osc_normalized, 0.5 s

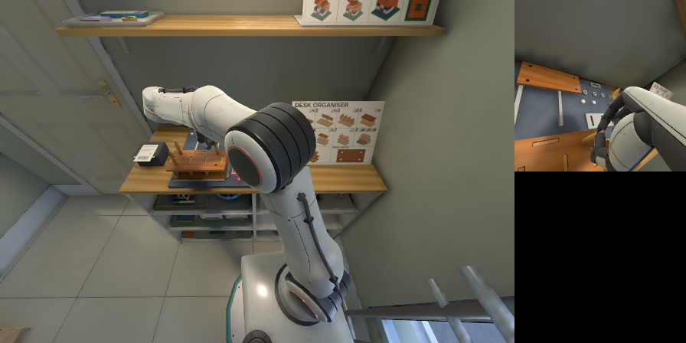R 608 256 154, -1 -10 -99, 69 -72 6, 0, tips 24 53 153, 27 77 155, 9 64 89, -14 60 79, -31 60 72. Base. Camera 16 148 656, 64 -8 -77, -12 -99 0

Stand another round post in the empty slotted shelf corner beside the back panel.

[0.026, -0.002, 0.095, 0.000, 0.000, 0.000, 0.99, -0.020, -0.077, 0.032, -0.014, 0.073, 0.043, 0.000, 0.000, 0.000, 0.000, 0.000, 0.000, 0.000, 0.000, 0.000, 0.000, 0.000, 0.000]
